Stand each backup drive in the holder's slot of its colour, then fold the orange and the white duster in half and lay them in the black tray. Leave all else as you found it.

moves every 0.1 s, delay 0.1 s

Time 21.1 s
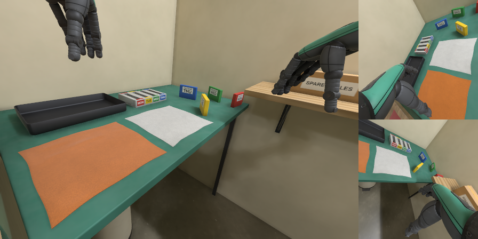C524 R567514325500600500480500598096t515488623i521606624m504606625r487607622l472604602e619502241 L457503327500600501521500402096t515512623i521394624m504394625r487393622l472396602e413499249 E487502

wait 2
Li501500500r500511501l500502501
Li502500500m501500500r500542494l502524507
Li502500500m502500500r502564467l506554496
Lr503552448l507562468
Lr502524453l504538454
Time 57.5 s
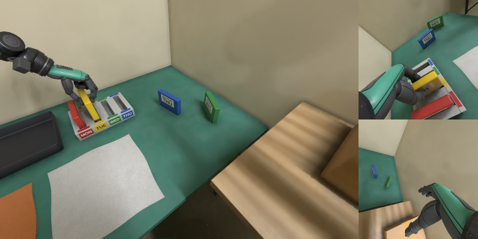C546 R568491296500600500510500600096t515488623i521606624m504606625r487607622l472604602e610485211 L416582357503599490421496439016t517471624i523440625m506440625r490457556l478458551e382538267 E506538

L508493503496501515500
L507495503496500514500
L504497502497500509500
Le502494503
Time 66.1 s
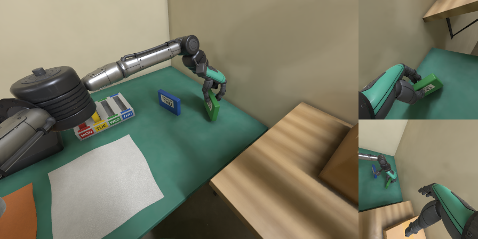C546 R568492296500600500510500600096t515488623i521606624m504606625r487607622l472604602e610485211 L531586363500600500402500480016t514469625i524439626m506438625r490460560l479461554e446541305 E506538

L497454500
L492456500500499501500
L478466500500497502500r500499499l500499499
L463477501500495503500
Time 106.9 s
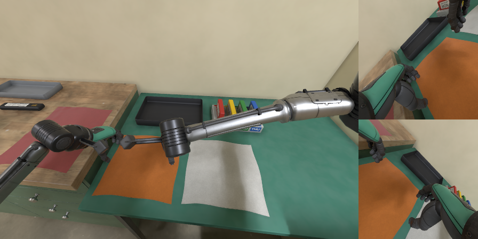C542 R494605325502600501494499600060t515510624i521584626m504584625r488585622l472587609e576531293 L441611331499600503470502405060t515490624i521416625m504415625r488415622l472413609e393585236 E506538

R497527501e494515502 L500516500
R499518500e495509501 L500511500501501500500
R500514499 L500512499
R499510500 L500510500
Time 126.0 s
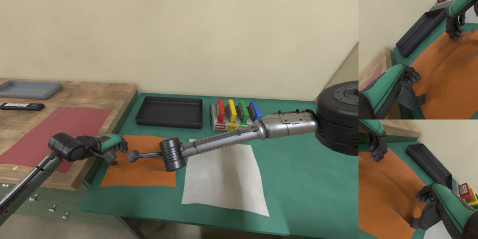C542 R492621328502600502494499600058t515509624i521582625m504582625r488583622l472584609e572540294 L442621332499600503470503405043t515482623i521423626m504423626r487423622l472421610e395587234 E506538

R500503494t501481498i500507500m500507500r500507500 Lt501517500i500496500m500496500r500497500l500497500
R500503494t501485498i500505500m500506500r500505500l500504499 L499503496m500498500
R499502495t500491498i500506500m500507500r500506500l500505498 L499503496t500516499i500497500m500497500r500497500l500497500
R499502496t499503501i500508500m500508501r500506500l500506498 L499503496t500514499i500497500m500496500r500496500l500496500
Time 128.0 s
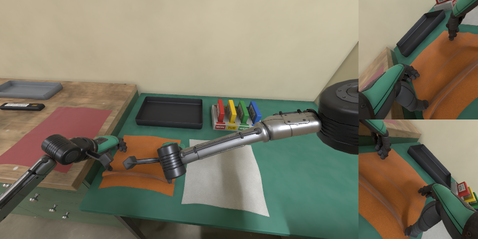C542 R492619323502600502494499600096t516490622i521602625m504602625r487603622l473601604e573538294 L442619329499600503470502405068t515495624i521412626m504412625r487412622l473410609e394586232 E506538

R500492505t500514501i500489500m500488500r500489500l500489504 L501492502t500489500i500512500m500512500r500512500
R500494504t500509500i500490500m500488500r500489500l500488502 L501494502t500498500i500501500m500501500r500505500l500503500
R500496502t500507500i500489500m500488500r500489500l500488501 Lt501492499i500504499m500501499r500504500l500503500
R500499501t500507500i500489500m500488500r500489500l500489500 Lt500498500i500503500m500502500r500501500l500501500
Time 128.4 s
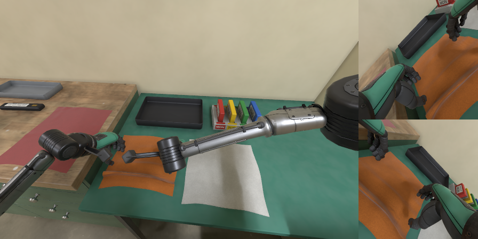C542 R492615324502600502494499600064t515509625i521587626m504588625r487590622l473587610e573536294 L442615330499600503470503405044t515483624i521424626m504425625r487425622l473423610e393586233 E506538

Rt500508500i500489500m500490500r500488500l500497499 L500500500t500500499i500501500m500501500
Rt500507500i500495500m500495500r500495500l500497500 Lt500495499i500504500m500503500
Rt500502500i500497500m500497500r500495499 Lt500499500i500501500
Ri500498500m500499500 Lt500496500i500503500m500501500
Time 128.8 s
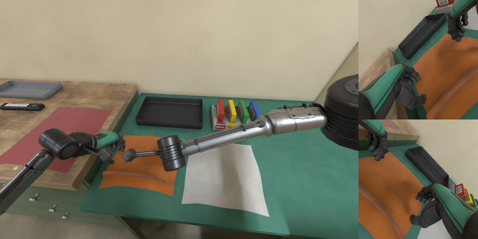C542 R492615325502600502494499600042t515518625i521574626m504575625r487576622l473578609e573536294 L442615330499600503470503405040t515480624i521426625m504425625r487426622l473424610e393586234 E506538

R500502499t500505499i500496499m500497499l500499500 L500502500t500502501i500499500m500501500
R500506499t500502500i500498500m500499500r500499500 L500506500
R500510500i500501500 L500510500i500499500
R500511500t500499500 L500511500
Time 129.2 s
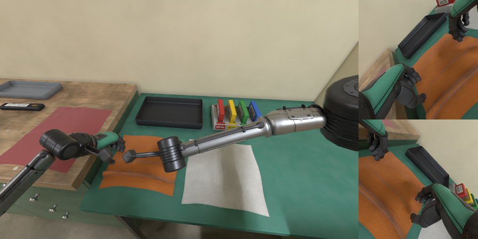C542 R492616324502600501494499600036t515521624i521571625m504573625r487574621l473576610e573537294 L442616330499600503470502405037t515479624i521427625m504427625r487426622l473424610e394586233 E506538

R500511499 L500511500
R501511499 L500511500
R501508500 L500508501
hold
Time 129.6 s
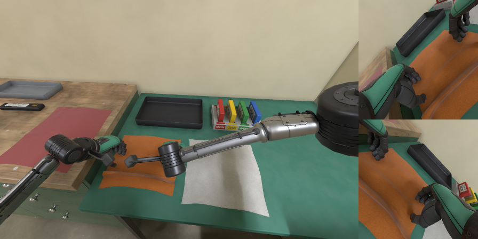C542 R492621324502600501494499600038t515520624i521573626m504573625r487574621l473575609e572540294 L442621330499600503470502405038t515480624i521427625m504427625r487426622l473424610e395587232 E506538

hold
hold
R500503502t500501500i500499500r500496500l500496500 L500503502t500499500r500505500l500504500
R501503503t500508499i500496499m500498499r500494500l500494500 L500503503t500494499i500503500m500501500r500506500l500506500
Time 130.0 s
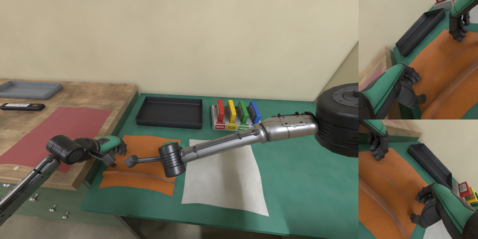C542 R492621325502600501494499600038t515520624i521573625m504573625r487574621l473575609e572540295 L442621330499600503470502405038t515480624i521427625m504427625r487426622l473424610e395587233 E506538

R501503504t501515498i499493499m500496499 L500503503t501488498i500506499m500502500
R501503505t501519496i499491498m500496499 L500503504t501487498
R501503506m500496499r500498500e498498501 L500503505t500501500i500501500r500503500l500502500
R501502506t501514497i500494499m500496500r500497500l500497500 L501503506t500504501i500502501m500504501r500505500l500505500
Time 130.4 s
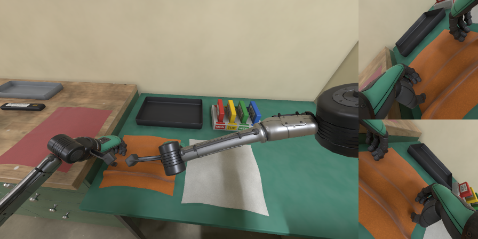C542 R492621326502600501494499600022t515530623i520565624m504569624r487568621l473570610e572540295 L442621332499600503470502405031t515476624i521432624m504429625r487432622l473430610e395587234 E506538

R501501505m500497500r500496500l500496500 L501503505i500502501
R501501504t500504499i500497500m500497500r500496500l500496500 L500503504i500504500m500506500r500506500l500506500
R500501504t500504499i500497500m500497500r500496500l500496500 L500503503i500505500m500506500
R500500504t500504499r500497500l500497500 L500503504i500505500m500506500r500505500l500505500
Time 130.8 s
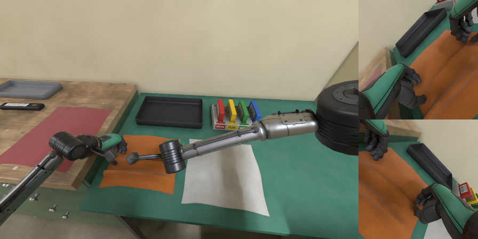C542 R492621327502600502494499600007t516540621i521560623m504564623r487564621l473566610e572540295 L442621333499600503470502405034t515482625i521434625m504433626r487437622l472435610e395587235 E506538

R500500504i500498500m500498500r500497500l500497500 L500504504i500505500m500505500
R500500505t500504499i500498500m500498500r500497500l500497500 L500504504i500506500m500506500r500505500l500505500
R500501504i500498500 L500504504i500505500m500506500r500506500l500506500
R500501504i500498500m500498501r500498500l500498500 L500504504i500506500m500506500r500506500l500506500
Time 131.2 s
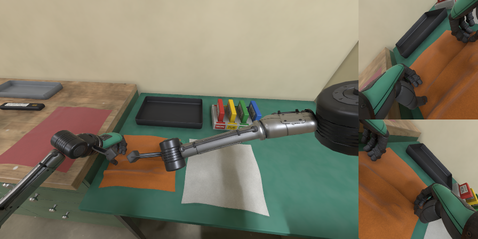C542 R492621328502600502494499600002t516543620i521557623m504561623r487560621l472562610e572540295 L443621334499600502470502405031t515486625i521440626m504440626r487442622l472440610e395588237 E506538

Rt500504499i500497499m500498500r500498500l500498500 Li500506499m500506499r500506499l500506499
Rm500498500r500498500 Li500506499m500506499r500506499l501506499
Rt500505499m500498500r500498500l500498500 L499504502i500505499m500506499r500505500
Ri500497500 Li500504500m500505500
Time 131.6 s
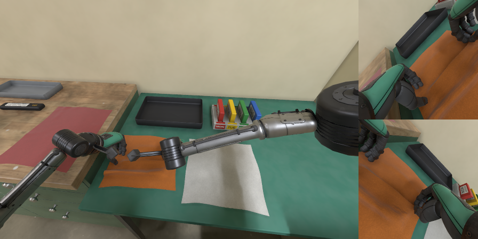C542 R492621329502600502494499600000t516543620i521556623m504559624r487558621l472560610e572540295 L443621335499600502470502405026t515488625i521447625m504447625r487450621l472448609e396588238 E506538

Rt501506499r500499500 Li500503500m500505500
Rt501506498i500496499m500497499r500498500l500498500 Li500503500
Rt501507498i500495499 Lt500483498i500501499m500501499
Rm500496499r500498500l500498500 Lt500476496i499505498m500502498
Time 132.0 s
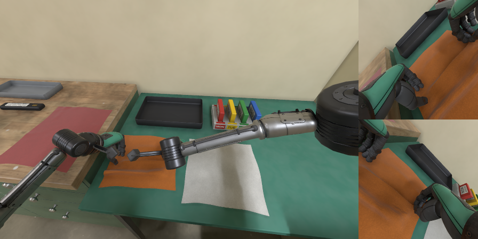C542 R492621329502600502494498600000t516543621i521556624m504558624r487556621l472558610e572540295 L443621335499600502470502405021t516488625i521451625m504453625r487453622l473451609e396588238 E506538

Lt501469494i499507497m500503498
Rt501508497i500495498r500498500l500498500 L499502503t501473495
Ri499494498m500497499 L500500502t501483496i500505498m500504499
Rt501509497 L500499501t501489497i500505498
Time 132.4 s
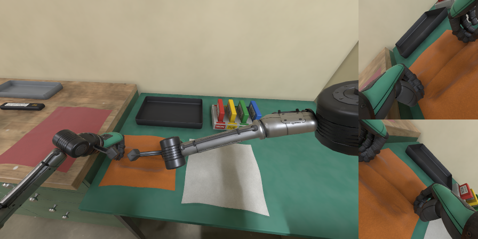C542 R492621329502600502494499600000t516543622i521555624m504557624r487554621l472556610e572540295 L443621335499600503470502405000t516465622i520456623m504454624r487453622l473451609e396588237 E506538

Rm500497499 Lt501490497i499507497
hold
Ri500494498m500496499r500499500l500499500 Lt501490497m501502499
Rt501510496
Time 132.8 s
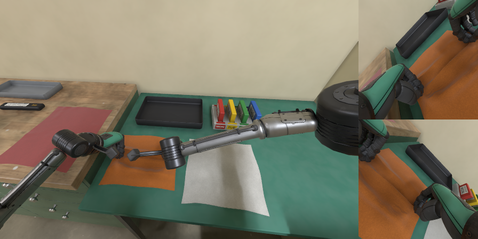C542 R492621329502600502494499600000t516543622i520555624m504557624r487553621l472555610e572540295 L443621335499600503470503405000t515463622i520455624m503456624r487453622l473451609e396588237 E506538

hold
Rr500499500
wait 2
R501499501 L499499501
R501497501 L499497501
R500495500i500493498m500497499 L500495500
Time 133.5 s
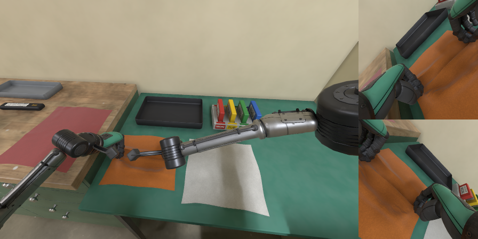C542 R493620329502600501494499600000t516543622i520554624m504555625r487552621l472554610e572539294 L443621335499600503470503405000t515463622i520454624m504456624r487453622l473451609e396588237 E506538

R499493500 L500494500
R500492500m500498499l500499500 L500492500t501496499i501500500m500495500r499494501l498495501
R500492499r500499500 L500492500t500507501i501488502m500482502r499485501l498484502
R500492499t500492504i500499501m500500502r500498500l501497500 L501492500t500515502i501476501m500472503r500477500l499478501
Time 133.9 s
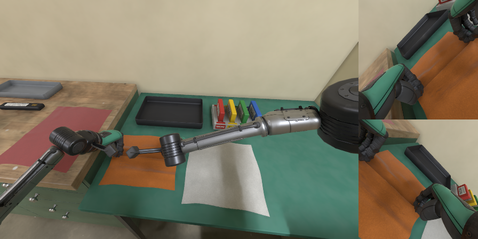C542 R493618329502600501494499600000t515546621i521554625m504553624r487552621l472554610e573538294 L443618335499600503470503405000t515463622i520454624m504455624r487452622l472450609e395587238 E506538

R500493500t500495504i500496501m500498502r500495500l501496500 L501493499t500516502i501478501m500479501r500484499
Rt500497503i500495500m500497501r500496500 L500496499i500486500m500488499r501492499l501492499
Rt500503501i500493499m500495500 Li500493500r501494499l501495499
Rt500506500m500495500
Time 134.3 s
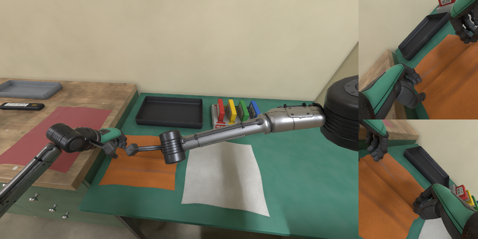C542 R493615329502600501494499600000t515541625i521552626m504552626r487548622l473550610e573537294 L443615335499600503470503405033t515477624i521431626m504429626r487432622l471429610e395587238 E506538

Rt500504499i499498499m500500499r500504500l500503500
R500499500t501503499i499500500m500501499
hold
R500500500t501504499
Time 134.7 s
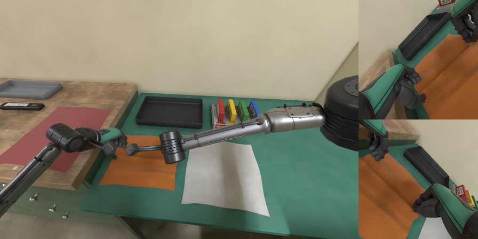C542 R493615329502600501494499600000t514541625i521550625m504550625r487550621l473551609e573537294 L443616335499600503470502405037t515479624i521428626m504428625r488427621l472426609e395587238 E506538

Rt501504499i500498499
hold
hold
Rt501504499m500499500
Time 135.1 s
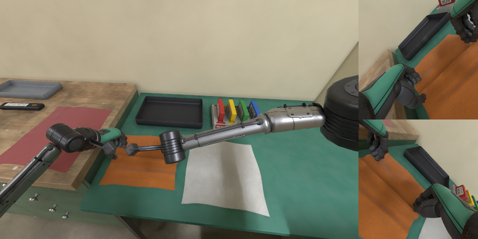C542 R493615329502600501494499600000t514542625i521552626m504551625r487551622l473552610e573537294 L443616335499600503470503405037t515479624i521428626m504428625r488427621l472426609e395587238 E506538

Rt501504498
hold
hold
Rt501505499i500496499
hold
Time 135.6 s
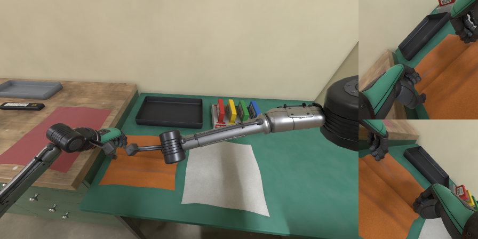C542 R493615329502600501494499600000t514542624i521552626m504550625r487551622l473552610e573537294 L443616335499600503470503405037t515479624i521428626m504428625r488427621l472426609e395587238 E506538

hold
Rt501503499i499497499
hold
hold
hold
Rt501504499
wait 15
Rt501503499i500498499
hold
hold
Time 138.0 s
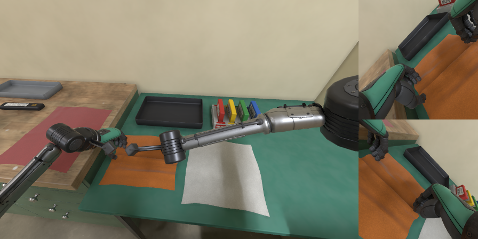C542 R493615329502600501494499600000t514542625i521552626m504550625r487551622l473552610e573537294 L443616335499600503470503405037t515479624i521428626m504428625r488427621l472426609e395587238 E506538

Rt501504498i500497499
hold
Rt501504499
Rt501505499i499496499
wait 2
Rt501503499i500498499
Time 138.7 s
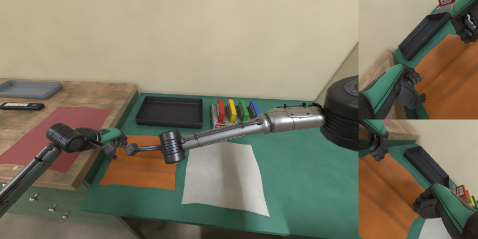C542 R493615329502600501494499600000t514542624i521552626m504550626r487551622l473552610e573537294 L443616335499600503470503405037t515479624i521428626m504428625r488427621l472426609e395587238 E506538

hold
Rt501503499i501500500l500501500 Lt500497500i500504500m500503500r500502500l500503500
R501499498t501499499i501504500m500504500r500504500l499505500 L499499498i500502500m500501500r500505500l500504500
R501499497t501490500i501512502m500514502r500508500l497511500 L498499497499500500500t500492499i500505499m500502500
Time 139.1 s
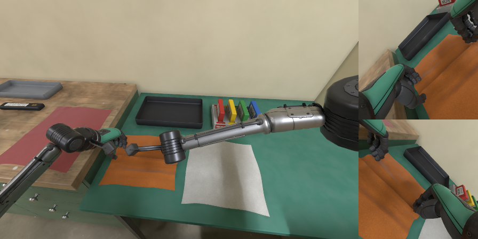C542 R493615329502600501494499600000t514541625i521550625m504550625r487551622l473552610e573537294 L443616335499600503470503405036t515479624i521428626m504428625r488427621l472426609e395587238 E506538

R502499496t500484500i501518501m500516500r500512500l499515500 L498499497t500497500i500502500m500503500
R502500496t500486500i500516501m500513500r501508499l501512500 L497500497t500496499i500504499m500502499
R502501497i499511499r500509500l502508500 L498501497499500500500t500501501i500500501m500502500
R501502497t501498500i499504498r500507500 L498503497t500498500i500502500
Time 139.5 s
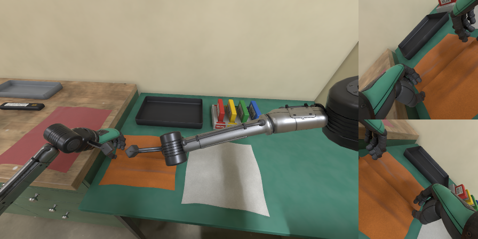C542 R493615328502600502494498600022t514528625i522564627m504565626r488562621l471567610e574537294 L442615333499600502470502405026t515473624i521432625m504431625r488432621l472429609e394586237 E506538

R501505498 L499505498t501492499i500504499m500502500
R500507499 L499507499t500501500i500499499m500500501
R500508500 L500508500i500498500
R500508500 L500508500m500499500
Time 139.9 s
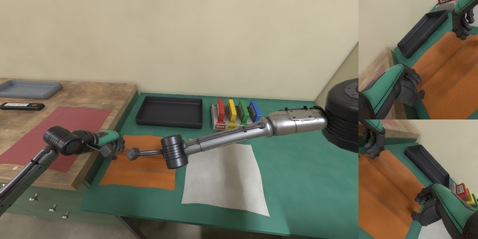C542 R494617327502600501494499600027t515526625i521568625m504568626r488568621l473570610e574538294 L441617333499600501470501405020t516469623i521435625m504433625r488432621l472429609e394586236 E506538

R500508500 L501508500
R500507499 L501507500
R500504500 L500504500
hold
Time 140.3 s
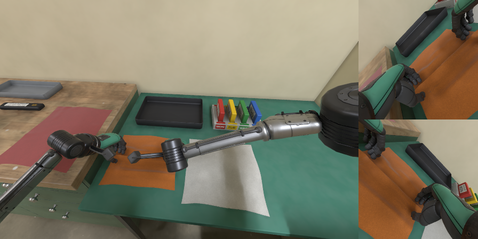C542 R494621327502600502494499600027t515526625i521568625m504568626r488568621l473570610e574540294 L441621333499600501470501405027t515474624i521432625m504432625r488432621l472429609e395587235 E506538

R500502500m500500499
hold
Rt500502500i500498500m500498500r500498500l500498500 Lt500498500i500502500m500502500r500502500l500502500
R500502499t500506499m500498500r500494500l500494500 L499501499t500495500m500501500r500505500l500506500
R500502498t501512497i500495498m500497499 L499501498t501488498i500506499m500503500
R500502498t502518495i500492498m501496499r500495500 L499501497t501483496i499510498m500504499r500504500
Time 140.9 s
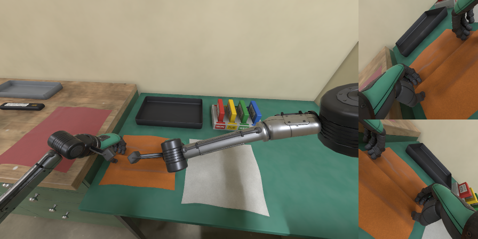C542 R493621327502600501494499600025t515527624i521567625m504566625r488566621l472568610e574540294 L441621333499600502470501404025t515473624i521432625m504433625r488434621l472432609e395587235 E506538

R501502498t502517495i500492498 Lt501485496m500505499r500503500l501503500
R500501498t501510497 L500501498t501490497i500507499m500505499r500503500l501503500
R500500497t500504499i500497499m500496499r500498500l500498500 L500500497i500504499m500505499r500503500l500503500
Rt500502500 Lt500496499i500504499m500505499r500503500l500503500
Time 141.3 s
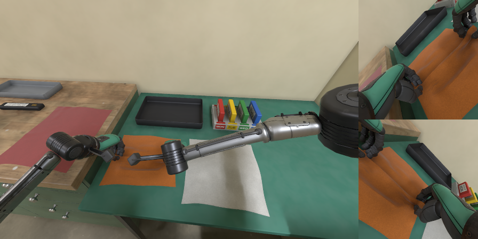C542 R494621326502600502494498600003t516544620i521559623m505564624r488562621l472564610e574541294 L441621332499600502470501405003t516457620i520442624m504436624r488439621l473437609e394587234 E506538

Rt500503500i500497500l500497500 Lt500497499r500503500l500503500
Rm500497500r500498500 L500500500t500499500i500503499m500502500r500503500
Rt500503499l500498500 Lt499502501i500502500m500500501l500502500
Rt500502500m500497500r500497500l500498500 Lt499504502i500501500r500502500
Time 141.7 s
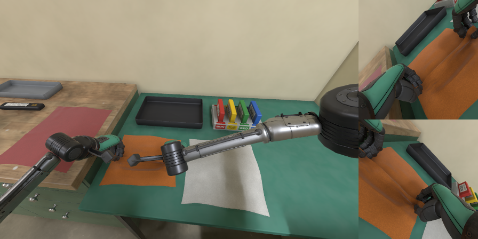C542 R494621325502600502494498600001t516544621i521559624m504561624r488559621l472561610e574541294 L441621331499600501470501405000t516456621i521442624m504441624r488443621l472440609e394587234 E506538

Rt500499501i500498500l500498500 Lt499505502i500500501m500499501l500502500
Rt499496501i500499500m500498500 Lt499505502
Rt499496501i500500501r500499500l500498500 Lr500501500
Rt499496501r500499500 Lt500507502i500495501m500497501r500494500l500494500
Rt500496501i500501500 Lt500506501i501494501
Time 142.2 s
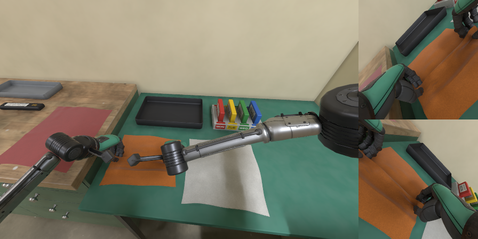C542 R494621326502600502494498600003t516541622i521559625m504560625r488557621l472559610e574541294 L441621331499600501470501404005t515462623i521443625m504441625r488444621l472443609e394587234 E506538

Rt500497501r500499500 Lt500506501i501493501m500497501l500494500
Rt500497501m500501500 Lt500506501
Lt500505501i500495501m500498501
Ri500501501 Lt500505501m500498501
